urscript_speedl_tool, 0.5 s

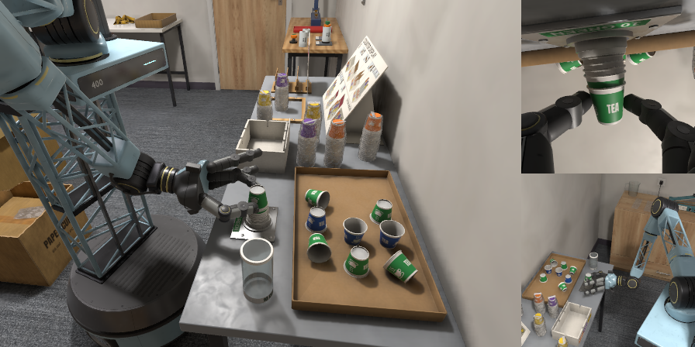R -30 463 565, 98 18 -11, 14 -17 98, 36, tips 0 -32 176, 30 120 162, 0 28 178, -30 119 162. Base. Camera 1387, -1 58 82, 100 2 0

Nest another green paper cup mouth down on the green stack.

speedl(in_tool([0.011, -0.003, 0.002, 0.00, 0.00, 0.00]), a=5)
rq_move(187)
set_thumb([0.000, -0.007, 0.001])
set_index([0.000, 0.000, 0.000])
set_middle([0.000, 0.008, 0.001])
set_ring([0.000, 0.000, 0.000])
set_base([0.000, 0.000, 0.000])
